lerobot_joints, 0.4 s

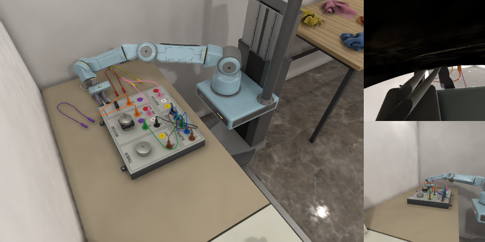R joints 36 81 41 31 -32 120 26, 694 -174 14, -5 82 -58, -100 -6 0, 21. Torso joints 428. Base. Camera 796 850 918, -32 -59 -74, -87 49 -2
{"j1.pos": 36.2, "j2.pos": 80.9, "j3.pos": 41.2, "j4.pos": 30.7, "j5.pos": -32.2, "j6.pos": 120.1, "j7.pos": 26.5, "grip.pos": 29, "t1.pos": 428.0, "forward.pos": 0.0, "left.pos": 0.0, "turn_left.pos": 0.0}

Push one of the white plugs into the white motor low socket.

{"j1.pos": 36.9, "j2.pos": 80.3, "j3.pos": 41.4, "j4.pos": 32.4, "j5.pos": -31.5, "j6.pos": 118.8, "j7.pos": 27.0, "grip.pos": 0, "t1.pos": 428.0, "forward.pos": 0.0, "left.pos": 0.0, "turn_left.pos": 0.0}
